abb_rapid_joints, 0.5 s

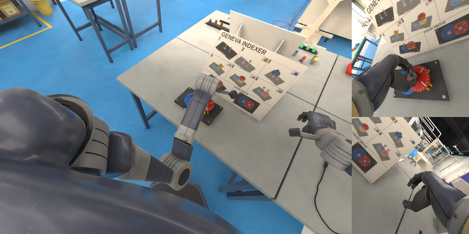R joints 71 85 -118 103 9 -35 82, 550 -328 136, 34 -9 -94, 94 2 34, 43, tips 15 18 124, 24 76 125, 6 76 125, -10 40 66, -22 39 60. L joints -55 35 50 88 -32 -74 6, 549 73 94, -1 0 -100, -100 -10 1, 20, tips 16 -30 124, 23 -66 125, 6 -64 125, -10 -41 57, -21 -41 52. Torso joints 596. Camera 93 27 661, 45 22 -87, 43 -90 0
T_ROB_R: MoveAbsJ [71.2,84.9,-117.6,102.7,9.3,-35.0,82.4], vmax, fine, tool0;
T_ROB_R: g_MoveTo 43.4;
T_ROB_R: Set_thumb [15.4,17.8,124.0];
T_ROB_R: Set_index [23.6,76.3,124.8];
T_ROB_R: Set_middle [6.0,76.0,124.8];
T_ROB_R: Set_ring [-10.3,40.3,66.4];
T_ROB_R: Set_little [-21.6,38.7,59.9];
T_ROB_L: MoveAbsJ [-55.3,35.0,50.4,88.5,-31.9,-73.8,5.6], vmax, fine, tool0;
T_ROB_L: g_MoveTo 20.5;
T_ROB_L: Set_thumb [15.9,-29.5,123.9];
T_ROB_L: Set_index [23.4,-65.7,124.9];
T_ROB_L: Set_middle [6.3,-64.3,124.9];
T_ROB_L: Set_ring [-9.6,-41.0,57.4];
T_ROB_L: Set_little [-21.4,-40.8,51.8];
Set_torso [596.4];

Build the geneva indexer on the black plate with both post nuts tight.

T_ROB_R: MoveAbsJ [71.3,85.0,-117.6,102.7,9.3,-34.9,82.4], vmax, fine, tool0;
T_ROB_R: g_MoveTo 43.3;
T_ROB_R: Set_thumb [15.5,18.5,124.0];
T_ROB_R: Set_index [23.5,75.6,124.8];
T_ROB_R: Set_middle [5.9,76.0,124.8];
T_ROB_R: Set_ring [-10.4,40.4,66.4];
T_ROB_R: Set_little [-21.4,38.6,59.9];
T_ROB_L: MoveAbsJ [-32.9,39.3,44.3,79.3,6.2,-91.2,-61.2], vmax, fine, tool0;
T_ROB_L: g_MoveTo 5.4;
T_ROB_L: Set_thumb [14.9,-45.6,118.8];
T_ROB_L: Set_index [22.5,-57.7,122.8];
T_ROB_L: Set_middle [5.8,-58.2,122.6];
T_ROB_L: Set_ring [-10.6,-42.2,56.1];
T_ROB_L: Set_little [-21.2,-41.5,51.0];
